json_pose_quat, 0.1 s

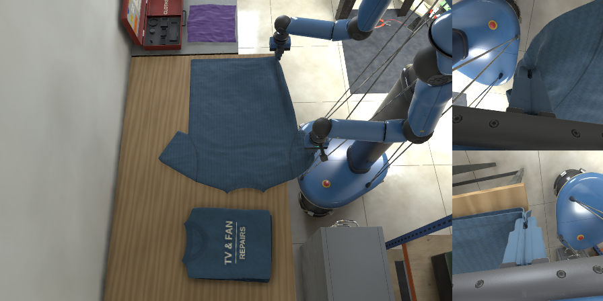R 388 -329 36, 0 0 -100, -100 -1 0, 4. L 275 176 39, -1 0 -100, 100 0 -1, 3. Base. Camera 605 786 1499, 3 -39 -92, -100 1 -3
{"right": {"position": [0.388, -0.329, 0.036], "rotation": [0.001, 0.710, -0.704, 0.001], "gripper": 0.004}, "left": {"position": [0.275, 0.176, 0.039], "rotation": [0.003, -0.708, -0.706, 0.000], "gripper": 0.003}, "base": [0.000, 0.000, 0.000]}

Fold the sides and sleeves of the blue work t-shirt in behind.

{"right": {"position": [0.389, -0.329, 0.037], "rotation": [0.001, 0.708, -0.706, 0.001], "gripper": 0.003}, "left": {"position": [0.278, 0.176, 0.047], "rotation": [0.004, -0.709, -0.705, 0.000], "gripper": 0.002}}
